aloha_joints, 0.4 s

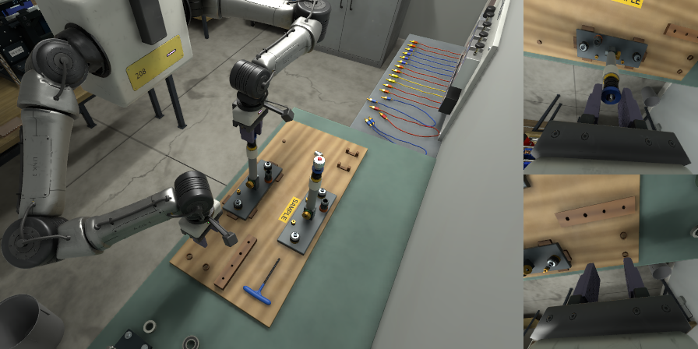R joints 34 50 -45 118 60 -101 51, 425 -275 159, 0 1 -100, 0 -100 -1, 40. L joints 85 19 -92 115 86 -89 96, 395 -1 271, -3 0 -100, 0 -100 0, 28. Torso joints 469. Base. Camera 754 -534 865, -33 54 -77, 86 51 -1
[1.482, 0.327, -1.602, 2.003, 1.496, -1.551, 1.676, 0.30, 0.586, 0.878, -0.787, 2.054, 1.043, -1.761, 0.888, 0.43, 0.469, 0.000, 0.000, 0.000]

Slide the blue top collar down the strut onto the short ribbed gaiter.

[1.474, 0.327, -1.608, 2.001, 1.485, -1.547, 1.675, 0.19, 0.586, 0.878, -0.787, 2.054, 1.043, -1.761, 0.888, 0.43, 0.469, 0.000, 0.000, 0.000]
